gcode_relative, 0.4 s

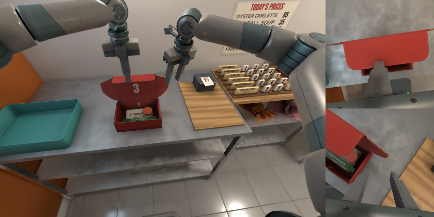R 685 -129 1046, 21 13 -97, 45 -89 -2, 50. L 674 74 1072, 0 0 -100, 0 -100 0, 0. Base. Head -7 46. Camera 138 -11 1428, 69 -9 -72, -13 -99 0

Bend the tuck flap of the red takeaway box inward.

T1 G91 G1 X20.3 Y11.3 Z-6.9 A-0.6 B-0.7 C4.4 S50.3
T2 G91 G1 X-2.8 Y68.0 Z21.9 A-0.6 B-4.3 C-10.2 S40.0
